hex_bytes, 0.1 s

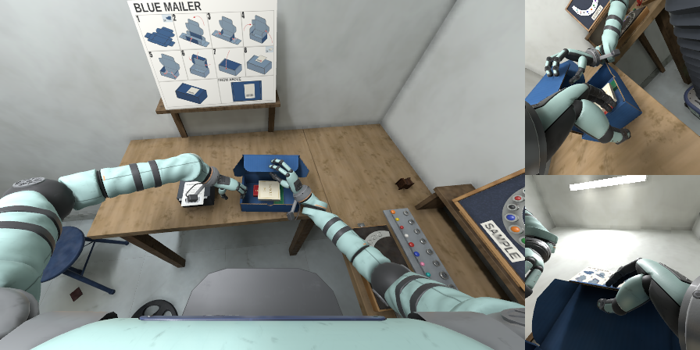R 34 502 393, -80 5 60, 0 -100 9, 30, tips 13 19 104, 18 56 105, 3 67 107. L -103 585 336, 7 100 1, -99 7 -9, 45, tips 13 -11 104, 17 -68 105, 3 -68 105. Base. Head 0 52. Camera 661, 0 80 59, 100 0 0

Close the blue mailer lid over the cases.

7F67EB807810802822B968008008007FC8158008017F37F68008008008008008006E9800800800800800800800800800800800800800800
